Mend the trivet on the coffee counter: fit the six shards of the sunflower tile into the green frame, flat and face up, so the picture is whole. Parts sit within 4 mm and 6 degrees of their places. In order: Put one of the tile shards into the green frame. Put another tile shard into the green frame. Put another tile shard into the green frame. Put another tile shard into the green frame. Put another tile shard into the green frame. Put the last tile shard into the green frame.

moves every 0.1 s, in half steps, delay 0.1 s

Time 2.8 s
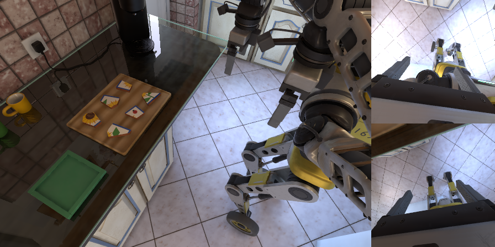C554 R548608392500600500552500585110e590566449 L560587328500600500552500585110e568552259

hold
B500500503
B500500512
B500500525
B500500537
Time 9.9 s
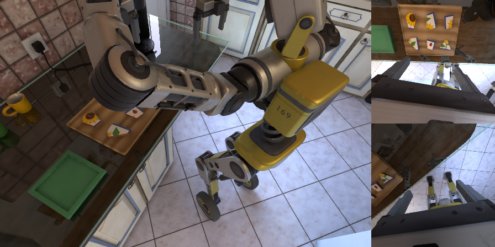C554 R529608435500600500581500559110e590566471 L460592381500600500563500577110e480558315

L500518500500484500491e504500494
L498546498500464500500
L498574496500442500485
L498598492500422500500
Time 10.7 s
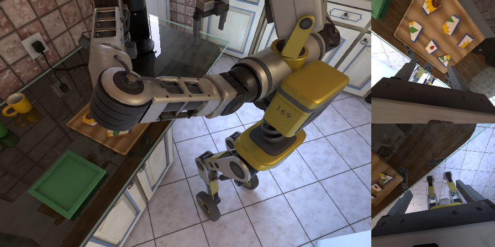C554 R529608435500600500581500559110e590566471 L460620380500600500490500599080e478566310

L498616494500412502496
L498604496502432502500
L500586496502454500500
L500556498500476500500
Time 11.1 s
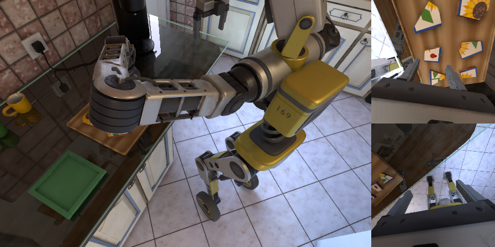C554 R529608435500600500581500559110e590566471 L459645378500600500434500575066e476569311

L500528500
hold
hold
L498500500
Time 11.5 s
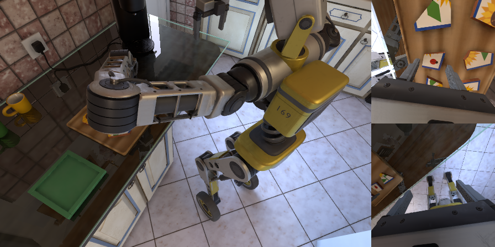C554 R529608435500600500581500559110e590566471 L459653378500600500426500567066e474571313

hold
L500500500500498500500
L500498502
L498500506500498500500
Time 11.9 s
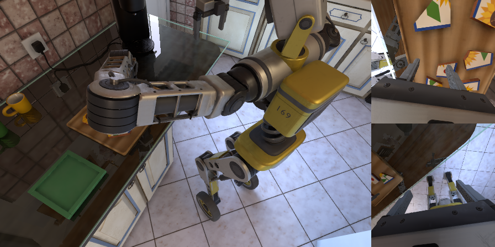C554 R529608435500600500581500559110e590566471 L459653378500600500426500567066e474571313

L494502512500494500500
L494504518500492500500
L496512516502494500500
L496526508
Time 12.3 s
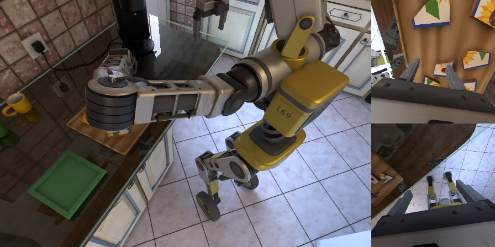C554 R529608435500600500581500559110e590566471 L458653380500600500423500564066e472572315

L498528502500498500500
L500522500
L500512500
hold
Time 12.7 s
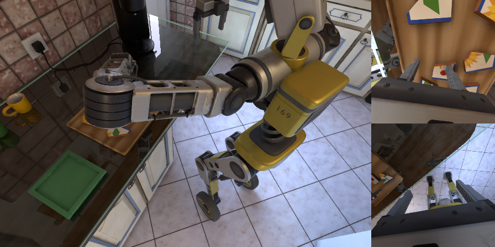C554 R529608435500600500581500559110e590566471 L458658382500600500422500563065e470573317

hold
L500500500
L500490500
L500468502
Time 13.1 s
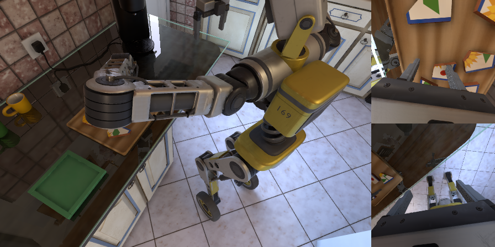C554 R529608435500600500581500559110e590566471 L458658382499600501422499563065e471574317

L498452508500498500500
L490460522500494500500
L482478536500490500500
L484494534500490500500
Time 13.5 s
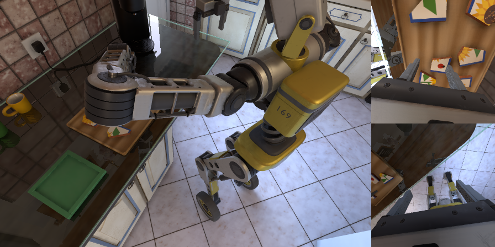C554 R529608435500600500581500559110e590566471 L457650384499600501421499561066e471570318

L490504526500494500500
L494514514
L498520506
L500516500
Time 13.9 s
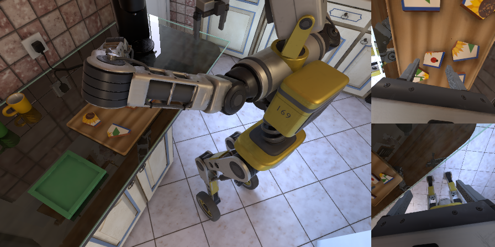C554 R529608435500600500581500559110e590566471 L454651390500600500418500557066e470568325

L500510500
hold
hold
hold
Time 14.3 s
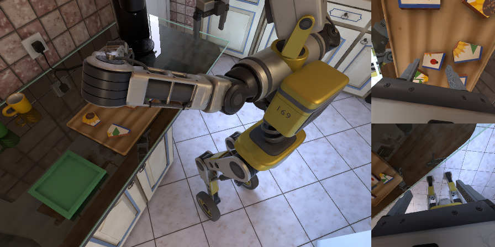C554 R529608435500600500581500559110e590566471 L454653390500600500418499557066e469569326

L500516500
L500530500
L500530500
L500520500
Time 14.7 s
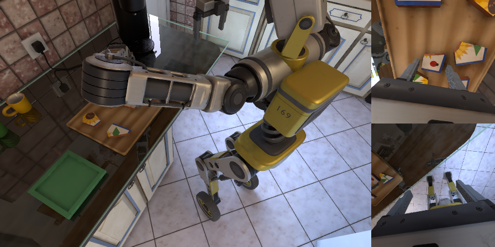C554 R529608435500600500581500559110e590566471 L454657390500600500418500557066e468570327

L500508500500498500500
hold
L500500500
hold
L500500500500500500481
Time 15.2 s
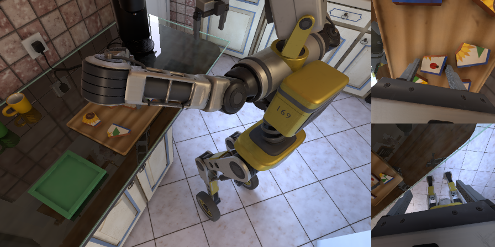C554 R529608435500600500581500559110e590566471 L454659390500600500417500556066e468570328

hold
hold
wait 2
L500492500500500500492
L500480500
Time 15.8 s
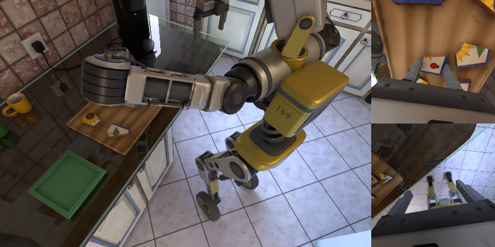C554 R529608435500600500581500559110e590566471 L454659390500600500417500556052e468570328

L500462498
L496448494
L484458474
L472476452500498500500
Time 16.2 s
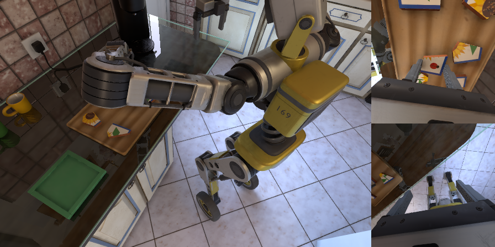C554 R529608435500600500581500559110e590566471 L454652389500600500417499556052e469569324

L455490426500496500500e519530432
L445498407498494500500e527522434
L437500393498494500500e533500446
L429500383498494500500e538482458
